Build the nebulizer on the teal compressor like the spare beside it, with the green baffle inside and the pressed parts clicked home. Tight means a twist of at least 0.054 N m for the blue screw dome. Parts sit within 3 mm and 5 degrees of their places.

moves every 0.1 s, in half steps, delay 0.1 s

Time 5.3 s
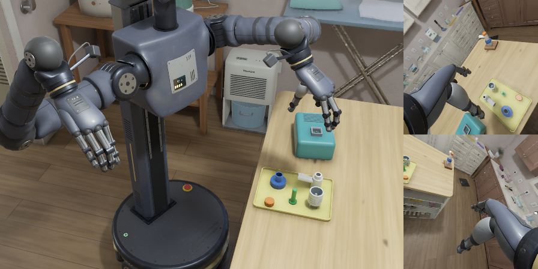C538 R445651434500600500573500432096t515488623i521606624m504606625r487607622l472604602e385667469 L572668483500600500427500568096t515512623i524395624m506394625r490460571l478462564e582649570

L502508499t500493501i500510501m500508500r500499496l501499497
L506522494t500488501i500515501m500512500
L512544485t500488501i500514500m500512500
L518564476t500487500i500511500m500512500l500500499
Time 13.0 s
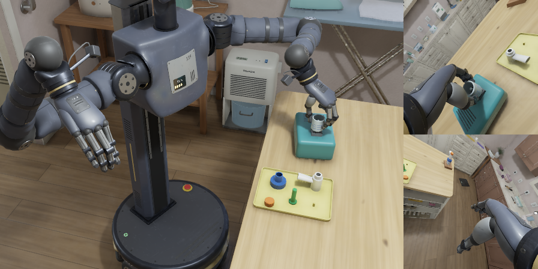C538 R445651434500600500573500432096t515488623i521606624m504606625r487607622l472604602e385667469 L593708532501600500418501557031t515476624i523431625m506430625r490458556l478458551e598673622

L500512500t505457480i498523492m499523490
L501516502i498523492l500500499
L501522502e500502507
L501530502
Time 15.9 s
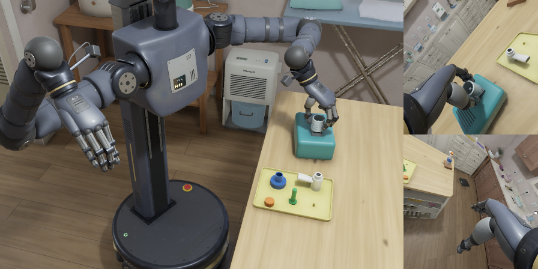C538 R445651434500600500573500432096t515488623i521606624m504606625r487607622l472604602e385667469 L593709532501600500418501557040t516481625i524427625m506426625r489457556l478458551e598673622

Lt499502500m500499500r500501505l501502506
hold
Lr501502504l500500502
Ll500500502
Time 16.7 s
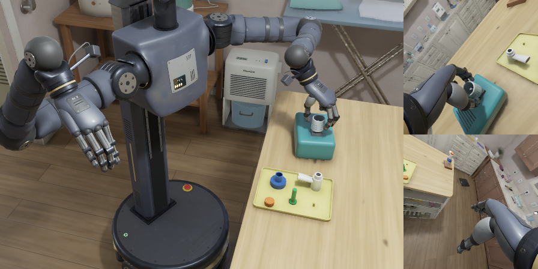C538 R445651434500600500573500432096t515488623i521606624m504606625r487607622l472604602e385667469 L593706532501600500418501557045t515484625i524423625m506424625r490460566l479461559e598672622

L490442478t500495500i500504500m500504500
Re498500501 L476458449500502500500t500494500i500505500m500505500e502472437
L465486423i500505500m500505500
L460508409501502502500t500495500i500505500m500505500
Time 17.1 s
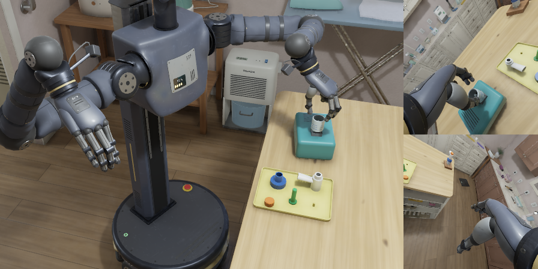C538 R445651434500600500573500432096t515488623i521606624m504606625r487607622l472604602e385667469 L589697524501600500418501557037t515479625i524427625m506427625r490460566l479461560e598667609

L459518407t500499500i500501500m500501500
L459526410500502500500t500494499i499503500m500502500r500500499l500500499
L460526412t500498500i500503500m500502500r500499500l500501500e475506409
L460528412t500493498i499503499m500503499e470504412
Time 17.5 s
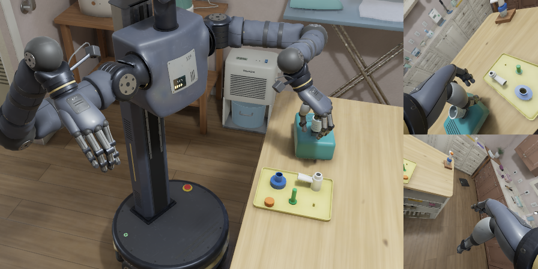C538 R445651434500600500573500432096t515488623i521606624m504606625r487607622l472604602e385667469 L581701504500600501419500558029t515475624i524430625m506430625r490460566l479461559e594668588

L461528411498502501500t499500500i500501500m500501500r500500501l500500501e466506417
L460532412e461510421
L463532417t500503501
L468534428499502498500
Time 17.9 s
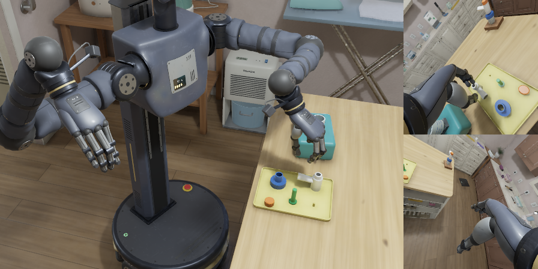C538 R445651434500600500573500432096t515488623i521606624m504606625r487607622l472604602e385667469 L572707485499600501419499559026t515473624i523432625m506432625r490460566l479461560e586670570

L475536442t500501500
L483534463
L492528484
L500516496
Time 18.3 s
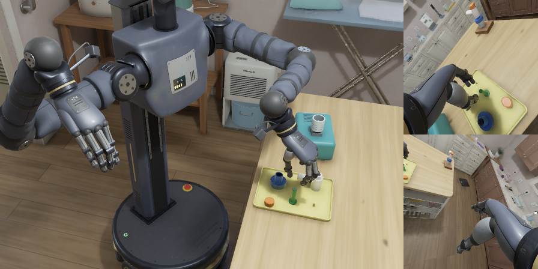C538 R445652434500600500573500432096t515488623i521606624m504606625r487607622l472604602e385667469 L567715474500600501420500560027t515474624i524432625m506432625r490460566l479461560e580674563

L500504500
hold
hold
hold
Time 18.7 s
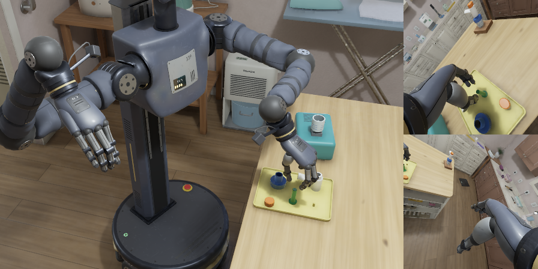C538 R445651434500600500573500432096t515488623i521606624m504606625r487607622l472604602e385667469 L567716474500600500420500560028t515474624i524432625m506432625r490460566l479461560e580674563

hold
L500510500t500496500i500504500m500504500
L498522501i500502500m500502500r500500499l500500499
L498530501t500497500i500503500m500503500
L500532500t500497500
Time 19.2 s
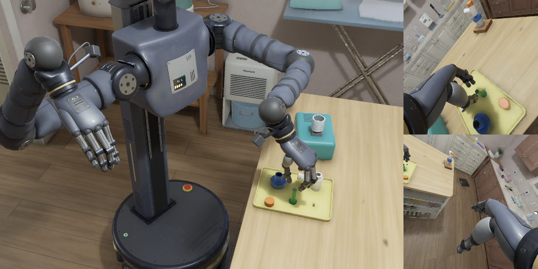C538 R445651434500600500573500432096t515488623i521606624m504606625r487607622l472604602e385667469 L567719474500600500420500560022t515471624i524434625m506434625r490460566l479461560e580676563

L500528500t501493498i500504499m500504499r500500498l500500498
L499520503t500498500i500501500m500501500r499500500l501500500
L499510503t500502500r500500501
hold
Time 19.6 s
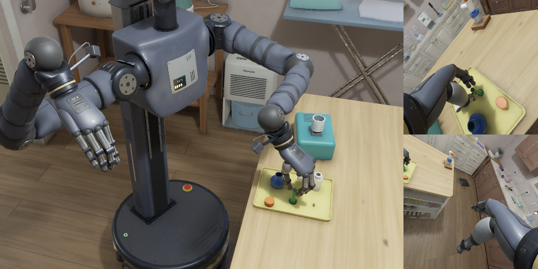C538 R445651434500600500573500432096t515488623i521606624m504606625r487607622l472604602e385667469 L567724474500600500420500560015t516467624i524437625m506437625r490460565l479461559e580679563

L500500500l500500501
Lt500497500i500504500m500504500
Li500505500m500505500
Lt500496500i500505500
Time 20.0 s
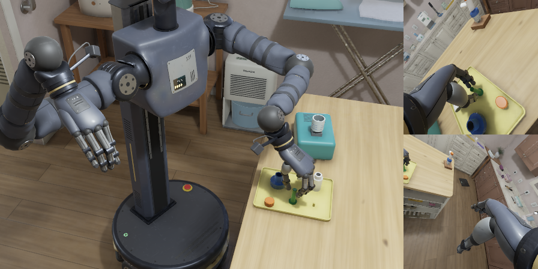C538 R445651434500600500573500432096t515488623i521606624m504606625r487607622l472604602e385667469 L567724474500600500420500560016t515469624i524438625m506438625r490460566l479461560e580679563

Lt500496500i500505500m500505500
Li500505500m500505500
Lt500497500i500505500m500505500
Lt500501500i500506500m500500499
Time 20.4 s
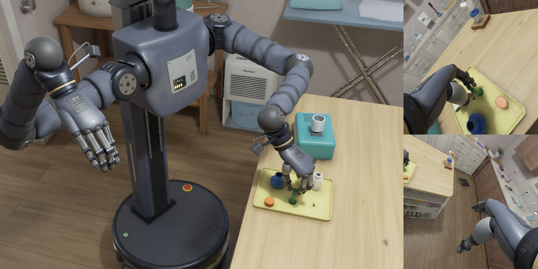C538 R445651434500600500573500432096t515488623i521606624m504606625r487607622l472604602e385667469 L567724474500600500420500560007t515466624i524444626m506443626r490460566l479461560e580679563

L500500500t500498499i500501499m500502499
Lt500493498i499502498m500503498r500500499l500500499
Lt501490497m500505498r500500497l500500497
Li499502499l501500497
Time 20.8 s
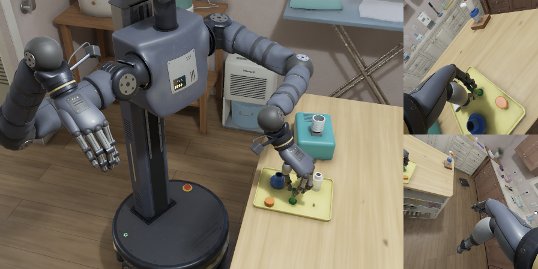C538 R445651434500600500573500432096t515488623i521606624m504606625r487607622l472604602e385667469 L567724474500600500420500560006t515465624i524446625m506444625r490460566l479461559e580679563

Lt500493498r500500497
Lr500500497l501499497
Li500503499
Lr500500497
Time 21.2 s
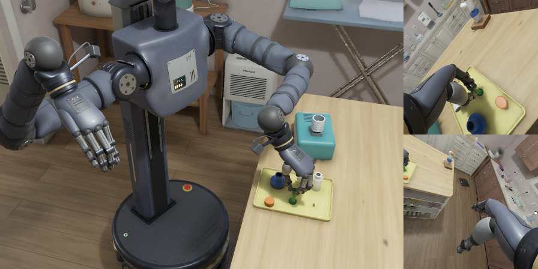C538 R445651434500600500573500432096t515488623i521606624m504606625r487607622l472604602e385667469 L567724474500600500420500560005t516465624i523445625m507444625r491460562l479460556e580679563

L500496500r500500497l500500498
L500484500e502482499
L502466503
L508448516r499499498l500499498
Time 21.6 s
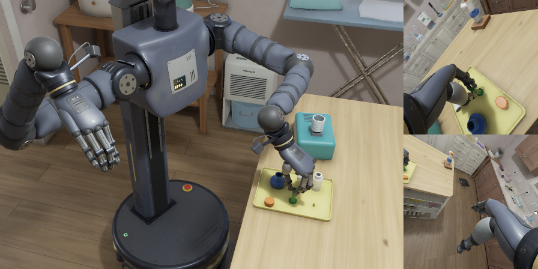C538 R445651434500600500573500432096t515488623i521606624m504606625r487607622l472604602e385667469 L567722474500600500420500560005t516465624i524446625m507444625r491460559l479460553e580676563

L514436533
L525434553
L531440570
L538448580501498502500t500492498i499503499m499505498r500498499l500499499
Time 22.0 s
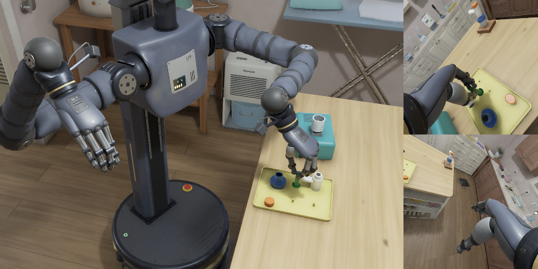C538 R445651434500600500573500432096t515488623i521606624m504606625r487607622l472604602e385667469 L571709482500600500420500560005t516465624i524446625m507444625r490459557l479459552e587671572

L537452583t500491497i499504499m499506498e538478573
L538454585500498500500t500489497e535474580
L538456585r500499499
L538458585
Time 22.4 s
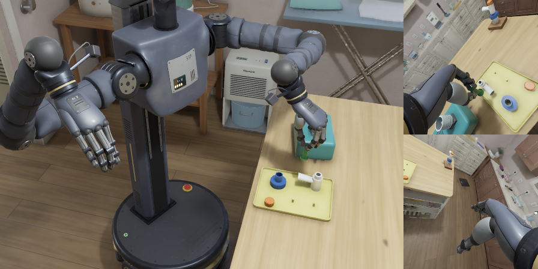C538 R445652434500600500573500432096t515488623i521606624m504606625r487607622l472604602e385667469 L579699500500600499419501559004t516464624i524446625m506444626r490458556l478458551e594666589

L540456584501498502500m500507497
L539460587t500491497
L538464585t500493498i499503499m500506497
L535474577502498499500t499494498
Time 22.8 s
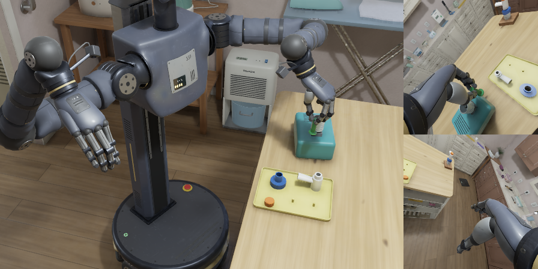C538 R445651434500600500573500432096t515488623i521606624m504606625r487607622l472604602e385667469 L587690519500600499418500558004t516464624i524446625m506444626r490457556l478458551e598664608

L531484566e502496570
L519500545i499502499m499505498e499496550
L511514524t500492498
hold
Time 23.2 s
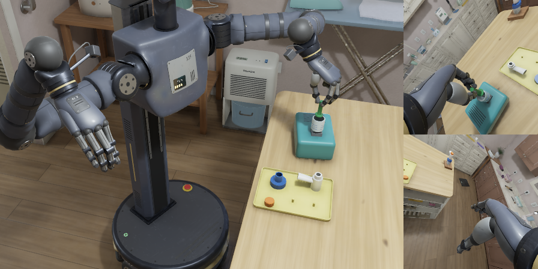C538 R445651434500600500573500432096t515488623i521606624m504606625r487607622l472604602e385667469 L593688531500600500418500557005t515465624i524446625m506444626r490457556l478458551e598664619

L501506502
hold
hold
hold
L499502498502500499500
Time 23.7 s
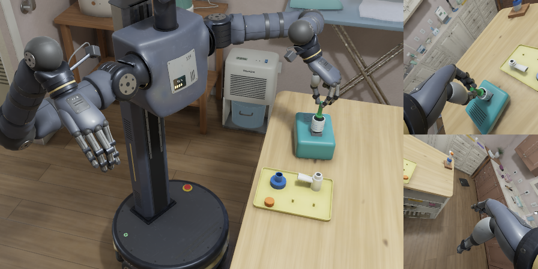C538 R445651434500600500573500432096t515488623i521606624m504606625r487607622l472604602e385667469 L593689532500600500418500557005t515464624i523446625m506444626r490457556l478458551e598665619

L499506498503500498500
L499510498504500495500
L499512498
L498512501
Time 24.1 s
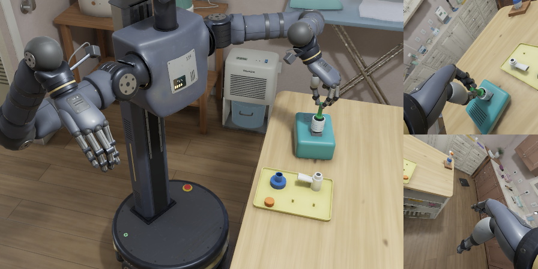C538 R445651434500600500573500432096t515488623i521606624m504606625r487607622l472604602e385667469 L593691531502600502418501557005t515464624i523446625m506444626r490457556l478458551e598665618

L500512500
L500512500
L500512500
L500512500
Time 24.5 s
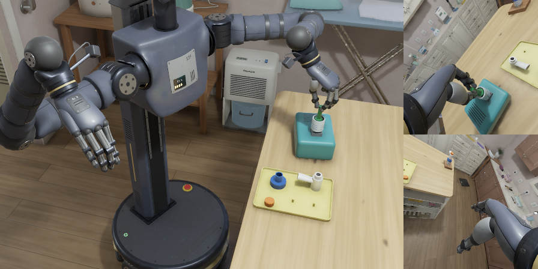C538 R445651434500600500573500432096t515488623i521606624m504606625r487607622l472604602e385667469 L593693531503600502418501557005t515464624i523446625m506444626r490457556l478458551e598666618

L500512500
L501510502
L501510502
L500512500
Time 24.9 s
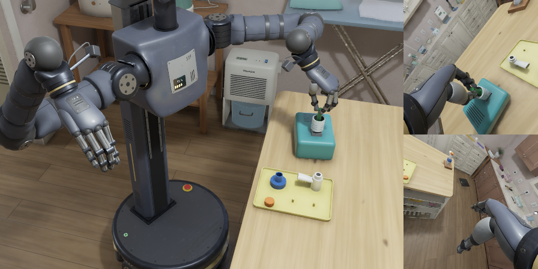C538 R445651434500600500573500432096t515488623i521606624m504606625r487607622l472604602e385667469 L593696531503600502418501557005t515464624i523446625m506444626r490457556l478458551e598667619

L498512501
L498512501t499493497r500500501l500500501
L500512500
L500512500
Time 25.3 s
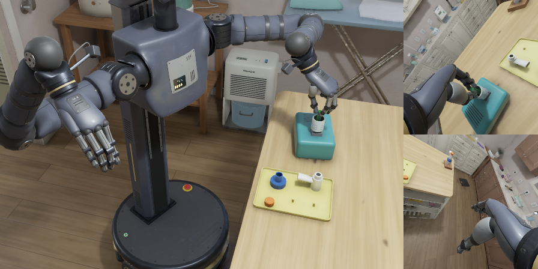C538 R445651434500600500573500432096t515488623i521606624m504606625r487607622l472604602e385667469 L593698532503600502418501557005t515464624i523446625m506444626r490457556l478458551e598669619

L500510500
L500510500
L500510500
L500508500
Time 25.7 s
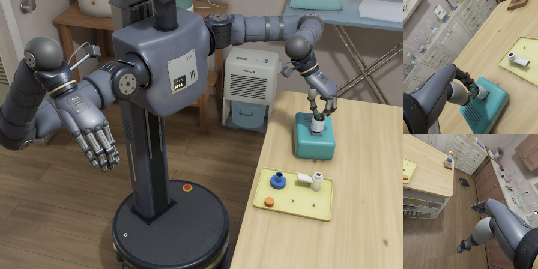C538 R445651434500600500573500432096t515488623i521606624m504606625r487607622l472604602e385667469 L593701531503600502418501557005t515464624i523446625m506444626r490457557l478458552e598670619

hold
hold
Lt500495499i500502500
Lt500498500i500501500m500502499
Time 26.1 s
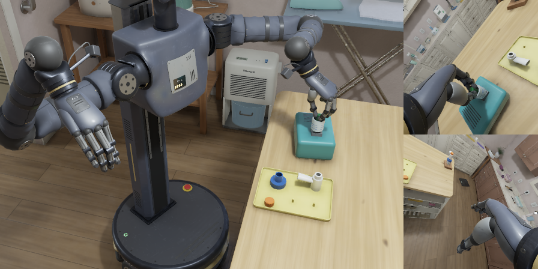C538 R445651434500600500573500432096t515488623i521606624m504606625r487607622l472604602e385667469 L593701531503600502418501557005t515464624i523446625m506444626r490457557l478458552e598670620

Lt500501500i500499500m500499500
Lt500502500i500497500m500498500
Lt500503500i500496500m500497500
Lt500504500i500495500m500496500
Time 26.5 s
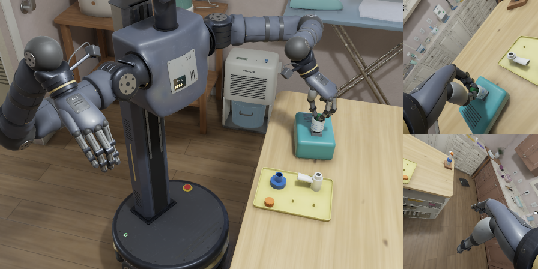C538 R445651434500600500573500432096t515488623i521606624m504606625r487607622l472604602e385667469 L593701531503600502418501557008t515466624i524444625m506442626r490457557l478458552e598670620

Lt500506500i500493500m500493500r500502503l500501501
Lt500507500m500495500r500503504l501503503
Lt500502501i500495501r500502506l500501503
Lt500499501i500496501m501500500r500500505l501501505
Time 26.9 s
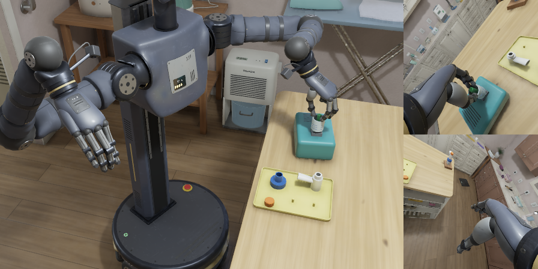C538 R445651434500600500573500432096t515488623i521606624m504606625r487607622l472604602e385667469 L593701531503600502418501557021t515473624i523438625m506436626r490460561l478460554e598670619

Lr500500504
Ll501501504
Li501497500r500500502
hold
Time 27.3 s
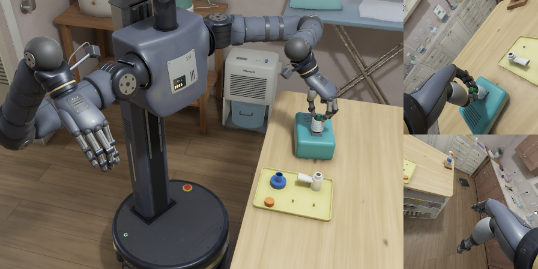C538 R445651434500600500573500432096t515488623i521606624m504606625r487607622l472604602e385667469 L593701531503600502418501557020t515470625i523436626m507436626r490460565l479461559e598670620

L501498502i501499500l500500501
L500484500i500501500
L499466498i500502500
L488448489
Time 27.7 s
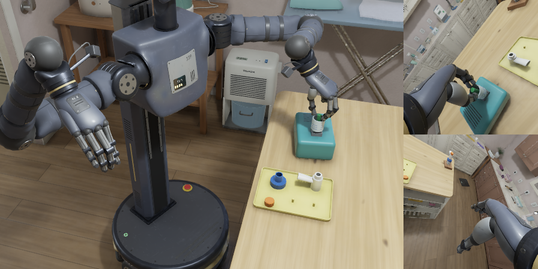C538 R445651434500600500573500432096t515488623i521606624m504606625r487607622l472604602e385667469 L593698531503600502418501557020t515470625i524435625m507436626r490460566l479461559e598669619

L475442473t500502500i500499500m500497500
L456466450498498501500t500509500i500492500m500491500e498472435
L442502433
L438532426
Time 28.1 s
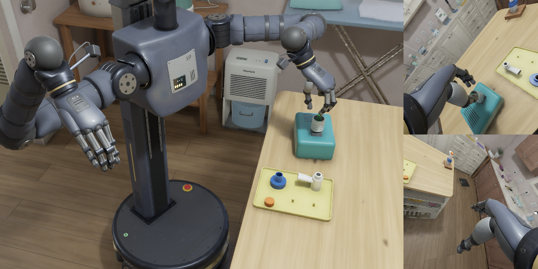C538 R445651434500600500573500432096t515488623i521606624m504606625r487607622l472604602e385667469 L584691522502600501417501556032t515477625i524430625m507429626r490460566l479461559e598664606

L439546428499500503500
L438552430
L439554432498498501500
L442556433e472522423
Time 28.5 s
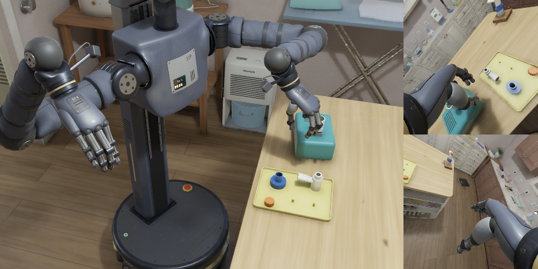C538 R445651434500600500573500432096t515488623i521606624m504606625r487607622l472604602e385667469 L571702506501600501417500556037t515479625i524428625m507427626r490460566l479461559e594668587

L444558436498498501500e471520429
L451558446
L460554457498500501500
L474544471
